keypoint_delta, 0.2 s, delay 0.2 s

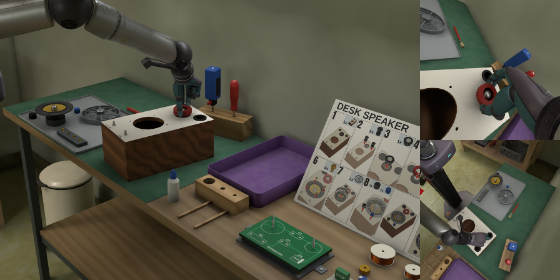R -80 671 1643, -1 100 0, 17 0 99, 51, tips 15 10 124, 24 76 125, 6 76 125, -10 43 56, -22 42 51. Base. Camera 821, 0 43 90, 100 -1 0

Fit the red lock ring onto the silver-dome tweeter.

R498503498466499543537499461t502517498i499494499m500493499r500500500l501499501 B500500500
